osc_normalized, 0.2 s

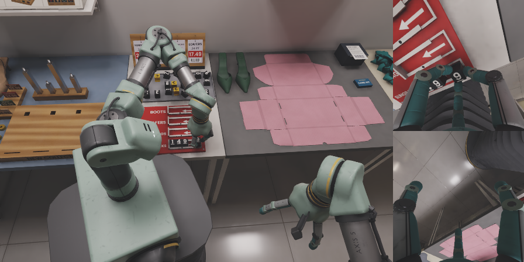R 413 -185 255, 0 0 -100, 0 100 0, 142, tips 0 -82 147, 71 41 147, -71 41 147. L 328 245 47, -1 1 -100, 95 -31 -2, 25, tips 0 18 146, 19 -11 146, -18 -11 146. Base. Camera 76 -242 915, 25 50 -83, 92 -39 4

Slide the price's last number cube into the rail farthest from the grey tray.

[0.000, 0.000, 0.000, 0.000, 0.000, 0.000, -1.00, 0.000, 0.000, 0.000, 0.000, 0.000, 0.000, 0.000, 0.000, 0.000, 0.000, 0.003, -0.024, 0.000, 0.000, 0.000, 0.86, 0.000, 0.000, 0.000, 0.000, 0.000, 0.000, 0.000, 0.000, 0.000, 0.000, 0.000, 0.000]
